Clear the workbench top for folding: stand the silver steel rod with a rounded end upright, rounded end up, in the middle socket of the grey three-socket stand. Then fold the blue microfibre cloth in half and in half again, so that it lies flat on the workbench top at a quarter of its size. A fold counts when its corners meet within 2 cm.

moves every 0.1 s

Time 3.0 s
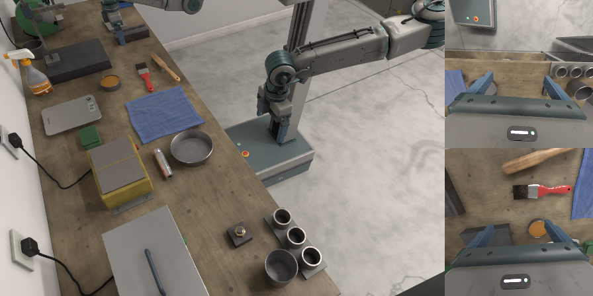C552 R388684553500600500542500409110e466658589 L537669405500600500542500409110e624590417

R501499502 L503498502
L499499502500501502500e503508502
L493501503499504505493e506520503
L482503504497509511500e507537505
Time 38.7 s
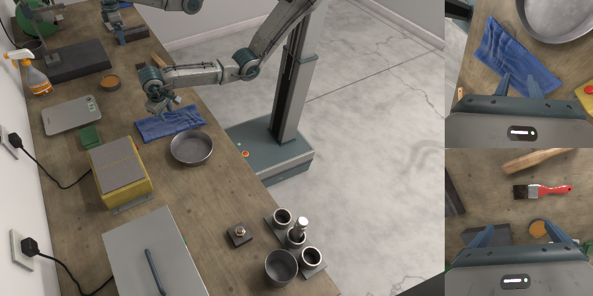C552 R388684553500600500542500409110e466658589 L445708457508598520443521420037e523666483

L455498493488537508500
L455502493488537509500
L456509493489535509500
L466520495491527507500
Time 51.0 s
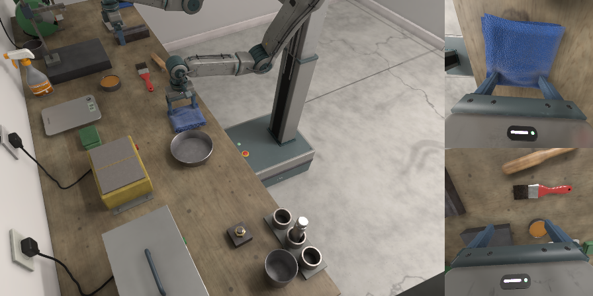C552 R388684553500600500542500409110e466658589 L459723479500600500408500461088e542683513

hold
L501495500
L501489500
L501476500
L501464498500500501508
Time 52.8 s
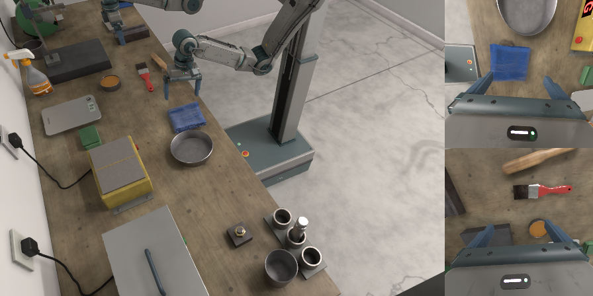C552 R388684553500600500542500409110e466658589 L462694468486598487409482462110e542683510

L512526486506500494500
L516537480508500492475
L518545476509500490500
L518547476509500491500
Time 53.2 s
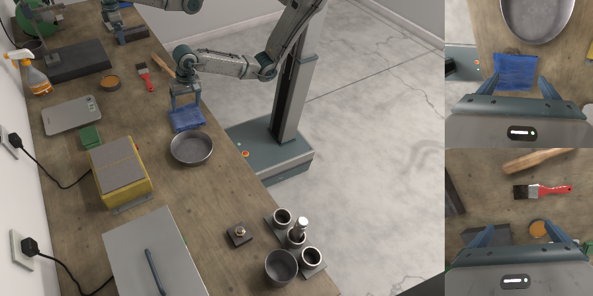C552 R388684553500600500542500409110e466658589 L465704463493600494408491461085e546684502

L514545482507500493500
L510541489
L505534495502500498500
L503528498
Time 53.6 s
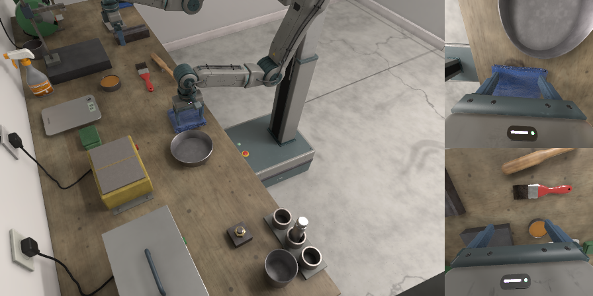C552 R388684553500600500542500409110e466658589 L469718458499600500408499461085e549685495

L502520500
L501514501
L501508501500500500497
L501503501
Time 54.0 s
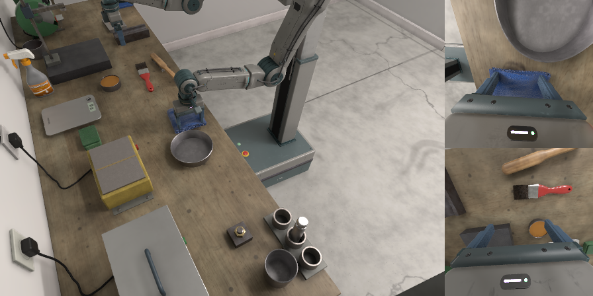C552 R388684553500600500542500409110e466658589 L469723458500600500408500461085e550685495

L501497501
L501490501500500500490
L501478501500500500490
L500466501500500501519
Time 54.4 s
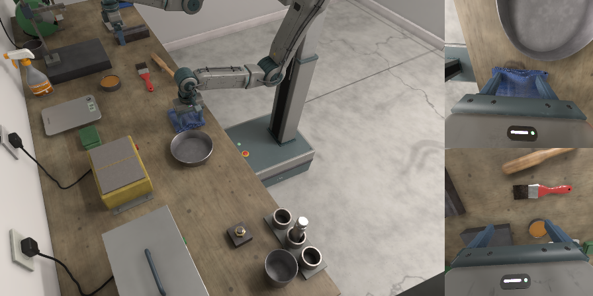C552 R388684553500600500542500409110e466658589 L469720458500600500408500461075e550685495

L498453503499500503500
L496445506498500505529
L494442509495500509500
L493444511493500512504
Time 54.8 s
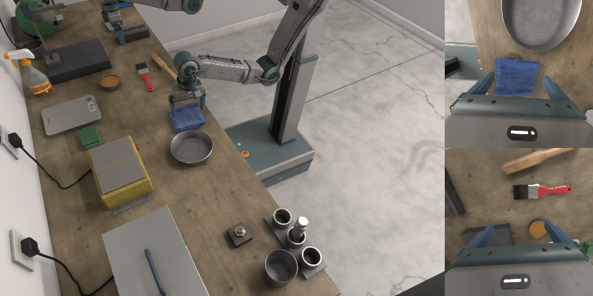C552 R388684553500600500542500409110e466658589 L467704460493600497408493461110e548684496

L494454510493500511500
L495466508495500509500
L497480504
hold
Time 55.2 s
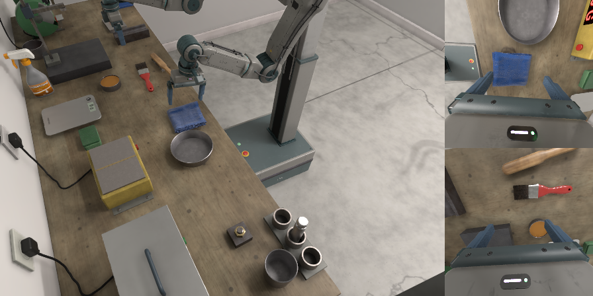C552 R388684553500600500542500409110e466658589 L466694462484598492409482462110e546684500

hold
L501498500
hold
hold
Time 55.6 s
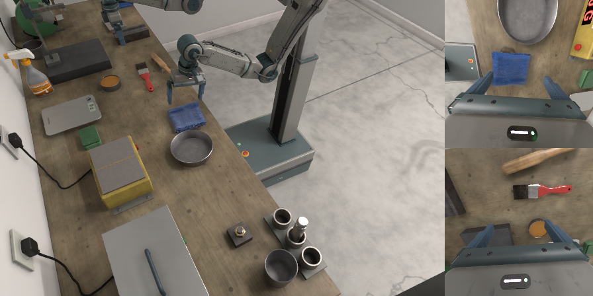C552 R388684553500600500542500409110e466658589 L465694462484598492409482462110e546684500

hold
hold
L501499501
hold
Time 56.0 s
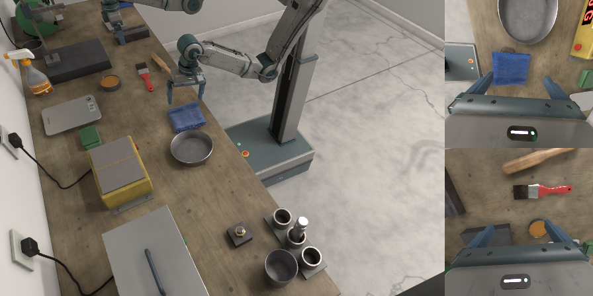C552 R388684553500600500542500409110e466658589 L465694462484598492409482462110e546684500

hold
hold
hold
hold
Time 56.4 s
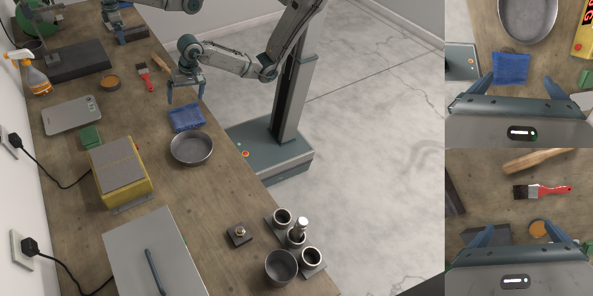C552 R388684553500600500542500409110e466658589 L465694462484598492409482462110e546684500

done
